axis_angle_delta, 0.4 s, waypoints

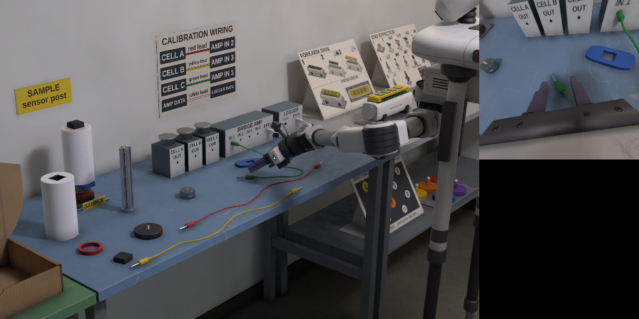R 721 287 898, 79 24 -57, 29 -96 0, 42. Base. Camera -752 2062 1759, 62 -71 -34, -76 -66 0

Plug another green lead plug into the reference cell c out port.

position: 0.4 0.4 -1.3; rotation: 0.07 0.08 0.99 0.5; gripper: 3.6
base: 0.0 0.0 0.0
